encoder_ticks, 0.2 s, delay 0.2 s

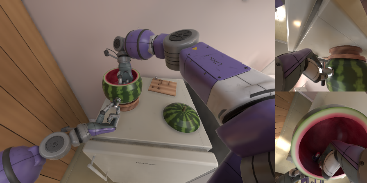R joints 124 30 -112 50 130 -106 65, 512 -181 140, -74 58 -34, 12 -38 -92, 0, tips 21 44 80, 18 48 125, 6 44 74, -10 40 66. L joints 89 37 -92 111 127 -5 151, 455 -121 111, 49 -81 31, 41 53 74, 9, tips 20 -29 125, 16 -60 126, 7 -45 63, -10 -43 56. Torso joints 413. Base. Head -33 41. Camera 163 -46 452, 63 -41 -66, -55 -84 0
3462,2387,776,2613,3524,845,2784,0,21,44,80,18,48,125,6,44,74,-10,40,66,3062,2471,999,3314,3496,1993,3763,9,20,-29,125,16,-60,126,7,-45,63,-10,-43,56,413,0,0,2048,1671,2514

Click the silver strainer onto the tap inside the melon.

3481,2366,780,2556,3473,844,2700,0,21,44,80,18,48,125,6,44,74,-10,40,66,3061,2470,1000,3313,3495,1994,3763,0,24,-46,120,18,-48,122,7,-45,63,-10,-43,56,413,0,0,2048,1672,2514
